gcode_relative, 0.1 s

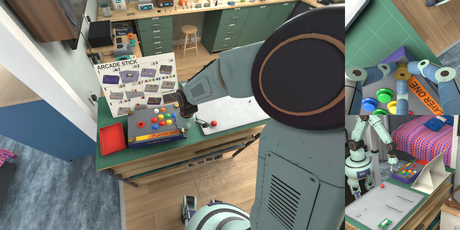R 362 203 76, 0 0 -100, -66 75 0, 20, tips 0 -18 146, 15 8 146, -15 9 146. Base. Camera 43 220 673, 56 7 -83, 13 -99 0

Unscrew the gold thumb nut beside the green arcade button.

G91 G1 X0.0 Y0.0 Z0.0 A0.0 B0.1 C12.8 S5.0
M100 (thumb) 0.0 -5.0 3.0
M100 (index) 6.0 5.0 4.0
M100 (middle) -5.9 3.1 4.0
